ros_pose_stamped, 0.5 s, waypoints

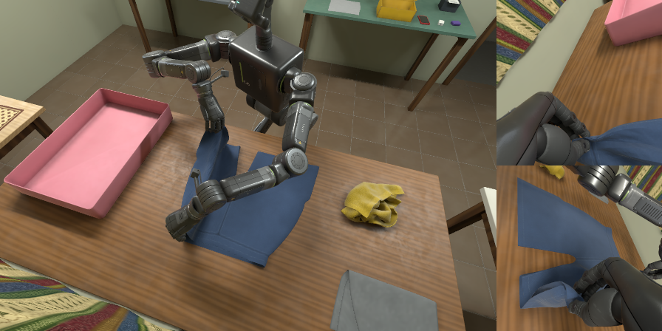R 368 46 157, 4 -8 -100, 21 97 -7, 0, tips 16 42 125, 23 58 126, 4 57 126, -13 52 122, -28 52 109. L 717 262 90, 3 -8 -100, -92 38 -6, 0, tips 15 -37 124, 21 -50 125, 4 -47 124, -12 -47 122, -28 -49 109. Base. Camera 775 612 870, -42 -39 -82, -70 71 2
right_pose: {position: {x: 0.3682, y: 0.0461, z: 0.1569}, orientation: {x: 0.107, y: 0.993, z: -0.037, w: 0.024}}
right_gripper: {position: 0.0003}
right_thumb: {thumb_x: 0.0162, thumb_y: 0.0420, thumb_z: 0.1248}
right_index: {index_x: 0.0230, index_y: 0.0580, index_z: 0.1256}
right_middle: {middle_x: 0.0040, middle_y: 0.0566, middle_z: 0.1258}
right_ring: {ring_x: -0.0129, ring_y: 0.0516, ring_z: 0.1221}
right_little: {little_x: -0.0279, little_y: 0.0518, little_z: 0.1093}
left_pose: {position: {x: 0.7170, y: 0.2619, z: 0.0903}, orientation: {x: 0.556, y: -0.830, z: 0.041, w: 0.007}}
left_gripper: {position: 0.0000}
left_thumb: {thumb_x: 0.0145, thumb_y: -0.0370, thumb_z: 0.1239}
left_index: {index_x: 0.0214, index_y: -0.0497, index_z: 0.1255}
left_middle: {middle_x: 0.0044, middle_y: -0.0468, middle_z: 0.1242}
left_ring: {ring_x: -0.0124, ring_y: -0.0473, ring_z: 0.1220}
left_little: {little_x: -0.0277, little_y: -0.0489, little_z: 0.1094}
base: {forward: 0.0000, left: 0.0000, turn_left: 0.000}

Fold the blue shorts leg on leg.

right_pose: {position: {x: 0.3680, y: 0.0455, z: 0.1569}, orientation: {x: 0.107, y: 0.993, z: -0.037, w: 0.024}}
right_gripper: {position: 0.0000}
right_thumb: {thumb_x: 0.0221, thumb_y: 0.0854, thumb_z: 0.0964}
right_index: {index_x: 0.0190, index_y: 0.0334, index_z: 0.1137}
right_middle: {middle_x: 0.0048, middle_y: 0.0421, middle_z: 0.1188}
right_ring: {ring_x: -0.0127, ring_y: 0.0509, ring_z: 0.1217}
right_little: {little_x: -0.0278, little_y: 0.0517, little_z: 0.1093}
left_pose: {position: {x: 0.7168, y: 0.2612, z: 0.0907}, orientation: {x: 0.555, y: -0.830, z: 0.041, w: 0.007}}
left_thumb: {thumb_x: 0.0216, thumb_y: -0.0799, thumb_z: 0.0989}
left_index: {index_x: 0.0179, index_y: -0.0232, index_z: 0.1106}
left_middle: {middle_x: 0.0052, middle_y: -0.0369, middle_z: 0.1187}
left_ring: {ring_x: -0.0123, ring_y: -0.0479, ring_z: 0.1219}
left_little: {little_x: -0.0275, little_y: -0.0493, little_z: 0.1093}
base: {forward: 0.0002, left: -0.0001, turn_left: 0.000}
